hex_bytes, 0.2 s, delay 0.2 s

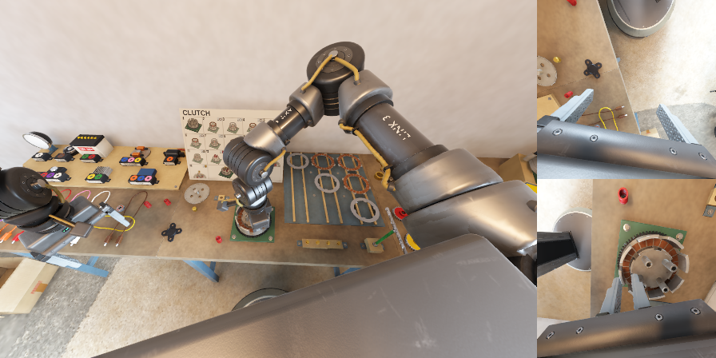R -38 548 249, 0 100 -1, -34 0 94, 18. L -420 447 157, 0 100 -1, -53 -1 -85, 110. Base. Head -15 51. Camera 638, 0 78 62, 100 0 0

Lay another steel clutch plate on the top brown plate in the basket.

6BF8466B47F380082DC36800800800800800800000800800800800800
